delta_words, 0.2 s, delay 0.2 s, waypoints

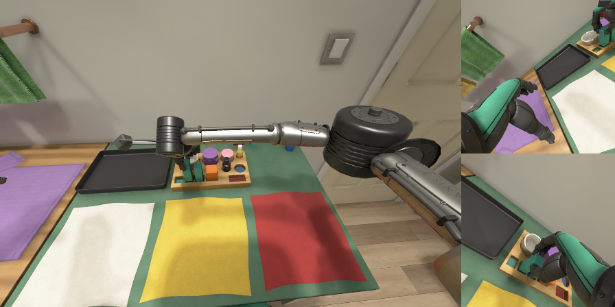R -140 392 356, -2 100 3, -9 -3 100, 20, tips 15 30 124, 24 64 125, 7 65 125, -10 43 56, -22 41 51. L -453 272 142, -1 100 -1, 9 -1 -100, 96, tips 15 12 123, 21 -106 124, 4 -106 125, -13 -107 122, -28 -104 102. Base. Head -5 36. Camera 1281, 1 70 72, 100 -1 0

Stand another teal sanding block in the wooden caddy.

R down 10 away 1 tipaway 0 close 14t502517495i499492498m499491497r500500500l501500501 L right 0 tipaway 0 B500500500 E501495
